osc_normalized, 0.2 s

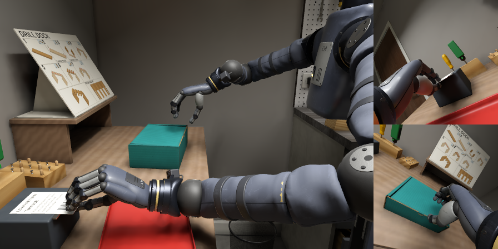R 520 -47 114, 28 13 -95, 95 7 29, 41, tips 15 19 124, 21 75 125, 4 75 125, -13 75 122, -27 77 109. L 629 424 57, 84 28 -47, -45 -15 -88, 2, tips 15 -38 125, 21 -55 127, 4 -56 126, -12 -54 122, -28 -58 109. Base. Camera 333 835 339, 19 -94 -27, -98 -20 0

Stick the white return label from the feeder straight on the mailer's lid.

[0.000, 0.000, 0.000, 0.000, 0.000, 0.000, 0.14, 0.000, 0.000, 0.000, 0.000, 0.000, 0.000, 0.000, 0.000, 0.000, 0.000, 0.000, 0.000, 0.000, 0.000, 0.000, 0.000, 0.000, 0.000, 0.000, 0.000, 0.000, 0.99, -0.001, -0.014, -0.004, 0.000, -0.011, -0.002, 0.000, 0.000, 0.000, 0.000, 0.014, 0.001, 0.003, 0.022, 0.000, 0.000, 0.000, 0.000]
